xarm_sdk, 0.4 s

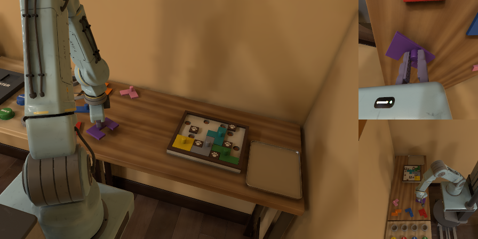R 421 125 53, 0 1 -100, 86 52 0, 14. Base. Camera -249 -307 726, 74 16 -65, 28 -96 7
arm.set_servo_cartesian([420.6, 124.5, 52.8, 179.9, -0.3, 121.0])
arm.set_gripper_position(169)
base.move(0.0, 0.0, 0.0)

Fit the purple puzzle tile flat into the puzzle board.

arm.set_servo_cartesian([437.6, 46.5, 91.2, 179.8, -0.3, 148.0])
arm.set_gripper_position(55)
base.move(0.0, 0.1, 0.0)
